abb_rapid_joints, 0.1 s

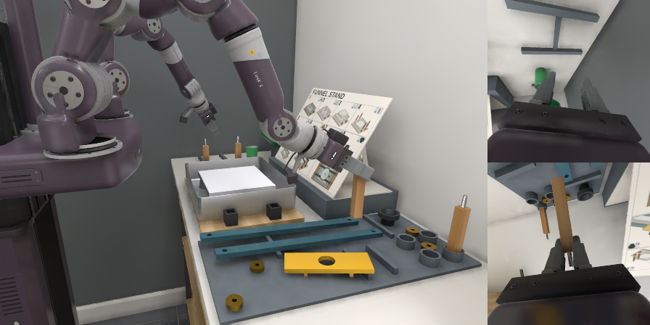R joints 6 23 51 82 0 -37 1, 618 -249 186, 87 -9 -49, 11 99 0, 19. L joints 40 -2 80 66 -101 -1 66, 425 490 146, 45 36 -82, -16 93 33, 50. Torso joints 768. Base. Camera 192 -804 406, 26 92 -30, 96 -27 -1
T_ROB_R: MoveAbsJ [6.3,22.6,51.2,82.2,-0.4,-36.9,0.5], vmax, fine, tool0;
T_ROB_R: g_MoveTo 19.3;
T_ROB_L: MoveAbsJ [39.9,-2.1,80.1,66.5,-101.4,-0.7,65.9], vmax, fine, tool0;
T_ROB_L: g_MoveTo 50.1;
Set_torso [767.7];
Set_base [0.0,0.0,0.0];

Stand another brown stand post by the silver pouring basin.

T_ROB_R: MoveAbsJ [5.1,12.9,56.5,93.4,-1.1,-43.2,0.9], vmax, fine, tool0;
T_ROB_R: g_MoveTo 9.3;
T_ROB_L: MoveAbsJ [39.9,-2.2,80.1,66.5,-101.4,-0.6,65.9], vmax, fine, tool0;
Set_base [0.0,-0.1,0.0];
